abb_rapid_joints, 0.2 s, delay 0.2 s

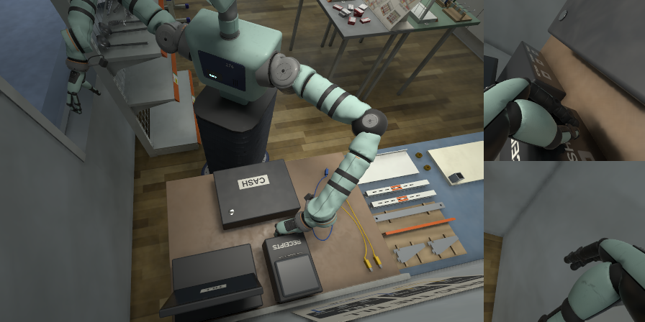R joints 33 126 -30 127 106 -43 50, 411 -393 283, 0 0 -100, 100 0 0, 81, tips 13 -10 103, 18 89 104, 3 90 105. L joints 61 90 -85 90 149 -36 -66, 475 428 72, 8 6 -100, -61 79 0, 0, tips 12 -35 104, 18 -42 105, 4 -40 104. Torso joints 243. Base. Camera 714 368 926, -45 -20 -87, -44 90 2
T_ROB_R: MoveAbsJ [32.6,126.3,-30.5,126.8,105.5,-43.5,50.0], vmax, fine, tool0;
T_ROB_R: g_MoveTo 80.6;
T_ROB_R: Set_thumb [12.6,-10.3,103.3];
T_ROB_R: Set_index [17.8,89.0,104.3];
T_ROB_R: Set_middle [3.4,89.6,105.3];
T_ROB_L: MoveAbsJ [60.8,90.4,-84.5,89.6,149.0,-35.7,-65.7], vmax, fine, tool0;
T_ROB_L: g_MoveTo 0.0;
T_ROB_L: Set_thumb [12.2,-35.0,104.2];
T_ROB_L: Set_index [18.2,-42.3,105.3];
T_ROB_L: Set_middle [3.5,-40.3,104.3];
Set_torso [242.5];
Set_base [0.0,0.0,0.0];

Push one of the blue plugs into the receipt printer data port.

T_ROB_L: MoveAbsJ [61.8,89.8,-85.1,90.0,147.5,-35.3,-63.1], vmax, fine, tool0;
T_ROB_L: Set_thumb [12.9,-38.3,103.2];
T_ROB_L: Set_index [17.8,-39.8,104.4];
T_ROB_L: Set_middle [3.2,-40.1,104.2];
Set_base [0.3,0.2,0.0];
